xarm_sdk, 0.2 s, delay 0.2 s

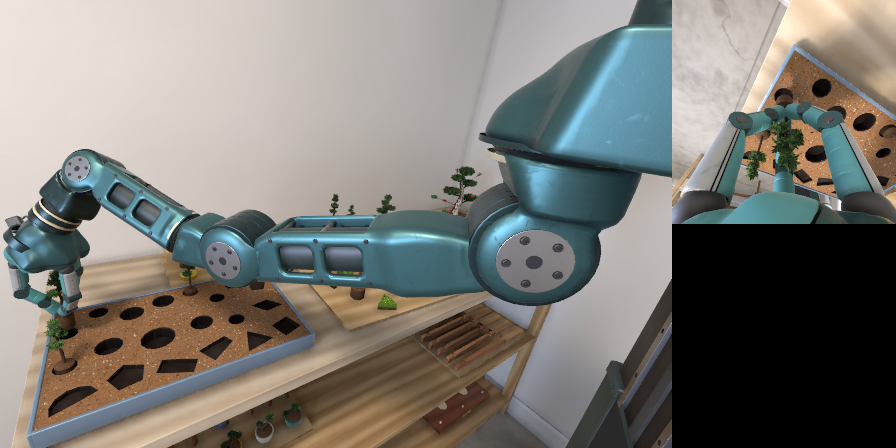R 702 203 96, 9 1 -100, -41 -91 -4, 0, tips 0 -6 152, 9 5 152, -7 4 152. Base. Camera 94 365 477, 46 -81 -37, -84 -53 10
arm.set_servo_cartesian([701.7, 203.4, 96.3, -177.5, -4.6, -24.3])
arm.set_gripper_position(0)
arm.move_thumb(0.0, -6.2, 151.9)
arm.move_index(8.8, 5.1, 152.0)
arm.move_middle(-6.9, 4.0, 152.0)
base.move(0.0, 0.0, 0.0)

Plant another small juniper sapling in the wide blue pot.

arm.set_servo_cartesian([703.2, 203.9, 88.2, -177.4, -4.6, -24.4])
arm.set_gripper_position(1)
arm.move_thumb(0.0, 1.0, 148.0)
arm.move_index(-2.4, -1.5, 145.7)
arm.move_middle(4.2, 0.0, 146.0)
